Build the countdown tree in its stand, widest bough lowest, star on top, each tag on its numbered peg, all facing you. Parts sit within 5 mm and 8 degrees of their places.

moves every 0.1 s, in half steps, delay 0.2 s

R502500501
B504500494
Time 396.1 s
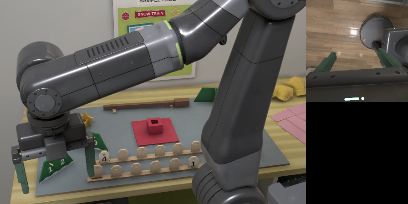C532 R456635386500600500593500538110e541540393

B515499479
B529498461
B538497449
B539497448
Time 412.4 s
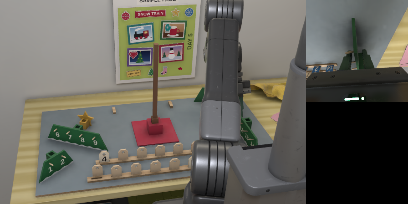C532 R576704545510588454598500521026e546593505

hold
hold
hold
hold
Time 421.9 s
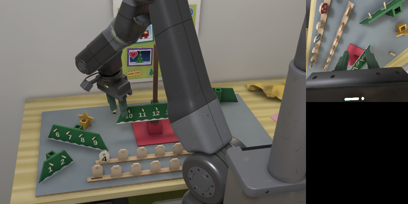C532 R473678507509599509424501565042e500553447

R500556415459426511500
R504556421459426506500
R505552436465438503500
R508544453473454500500
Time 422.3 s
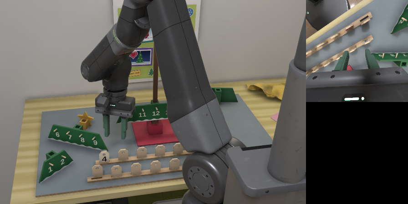C532 R472689489498599484401501516042e497555451

R508536470483474498500
R506530483494488499500
R505520489
R504510493500500500500
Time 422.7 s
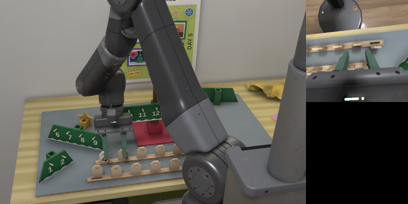C532 R472699478507593465402500481042e488562458

hold
hold
hold
R503512495498500499500
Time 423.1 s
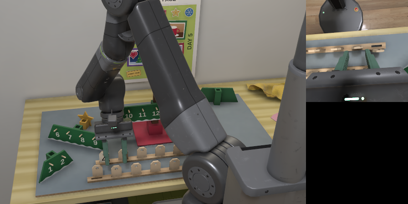C532 R473702477507593465402500479042e486564459

R503524490
R501526489498502499500
R503520490
hold
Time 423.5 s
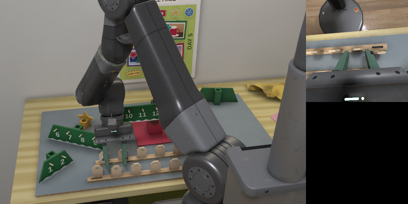C532 R473705476508593464402500480042e485566460

hold
hold
R501500498500500500460
R501500498500500500460
R501500498500500500460
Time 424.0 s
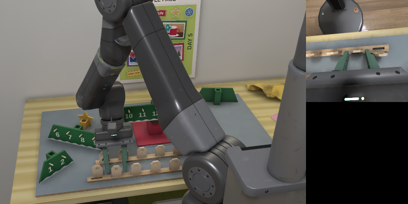C532 R473707475508593463402500480042e483568461

R503498499502500501469
hold
hold
hold
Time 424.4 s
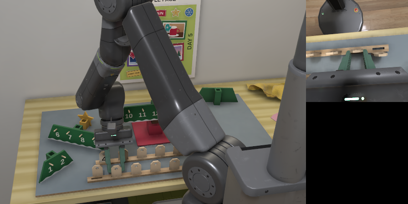C532 R473707475508593464402501480030e483568461

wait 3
R501486498
R501472498500506500500
R503464499500524500500
R505460503500548500500
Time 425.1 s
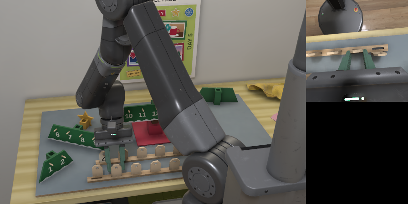C532 R473705475507593464402500481030e484567461

R509456509500568500500
R512452517500580500500
R519456525502586501500
R525462530502586501500
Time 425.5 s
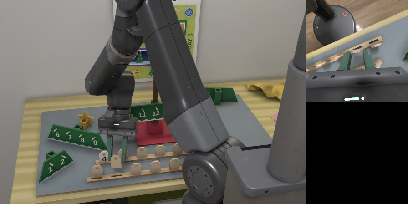C532 R474697477493593464402501520030e492560458

R530470535501586498500
R534476539501586498500
R537480543501586498500
R538484544501586498500
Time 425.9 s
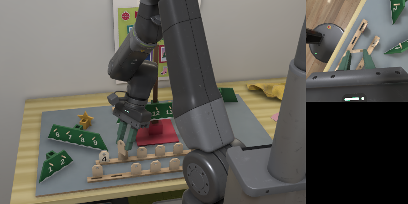C532 R479689484474593476434501575030e506553454

R538490544501586498500
R539492546501588498500
R541494547501588498500
R541496547501586498500
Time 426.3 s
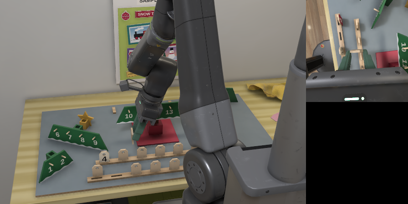C532 R487687493465594497493501600030e515550451

R540498545499582497500
R538498544498580499500
R534500539500572500500
R530502535501566498500
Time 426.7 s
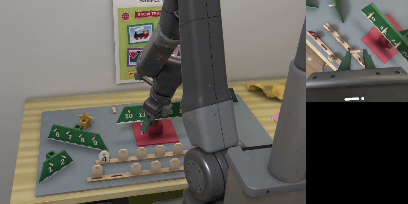C532 R496686504471594517553501585030e518548449

R526502533501558498500
R522502531500554500500
R520502528500552500500
R515500528500548500500
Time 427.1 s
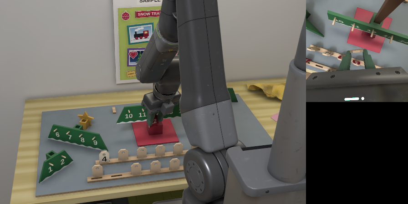C532 R502686511483595528586501552030e516549451

R509500527500536500500
R505500525500524500500
R502500519500512500500
R501498512500506500500
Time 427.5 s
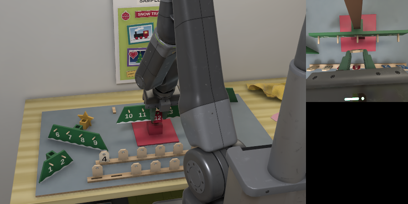C532 R505687517492595531597500524030e515551454

hold
hold
R501500498
hold
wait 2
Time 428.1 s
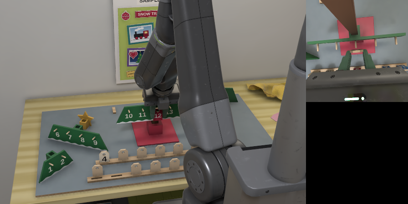C532 R505687520493595531598500519030e514552456

R499500502501500507500
R497500505502500514500
R496502513503500513500
R494502521501500507500
R496504522
